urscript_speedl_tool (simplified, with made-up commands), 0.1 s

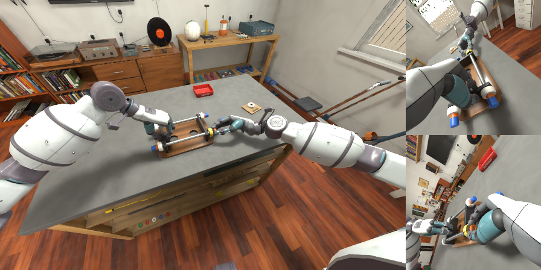R 63 461 422, -92 11 -39, -33 33 88, 13, tips 22 40 153, 33 73 155, 9 74 155. L -174 459 379, 0 100 0, -93 0 -35, 7, tips 23 -44 153, 31 -70 155, 6 -72 154. Camera 519, 0 76 65, 100 0 0

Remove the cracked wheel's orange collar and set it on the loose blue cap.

right: speedl(in_tool([-0.002, -0.003, -0.071, 0.04, -0.13, -0.05]), a=5)
right: rq_move(255)
right: set_thumb([0.000, 0.000, 0.000])
right: set_index([0.000, 0.000, 0.000])
right: set_middle([-0.008, -0.010, -0.006])
left: speedl(in_tool([0.000, 0.000, 0.000, 0.00, 0.00, 0.00]), a=5)
left: rq_move(255)
left: set_thumb([0.000, 0.000, 0.000])
left: set_index([0.000, 0.000, 0.000])
left: set_middle([0.000, 0.000, 0.000])
